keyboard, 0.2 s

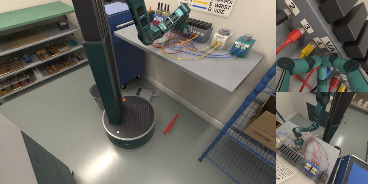R 344 453 1069, 59 66 46, 79 -37 -49, 3, tips 0 -10 148, 6 4 152, -10 6 150. Base. Camera 1391, -2 72 69, 100 3 0

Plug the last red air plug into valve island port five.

> a4 f1 s5 z13 index 3 2 1
